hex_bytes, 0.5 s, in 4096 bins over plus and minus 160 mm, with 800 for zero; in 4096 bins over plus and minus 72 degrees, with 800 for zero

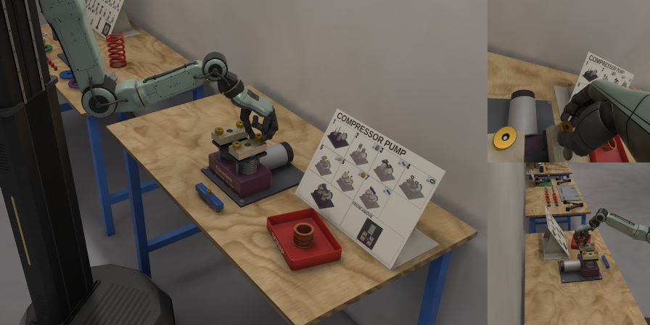R 39 912 1595, 0 100 1, 100 0 -8, 18, tips 21 38 148, 31 74 150, 8 75 150, -13 51 68. Base. Camera 1103, 0 54 84, 100 1 0

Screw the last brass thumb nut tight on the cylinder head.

7FD7F98028077FFBFFF9E800800800800800800800800800800800800800800800
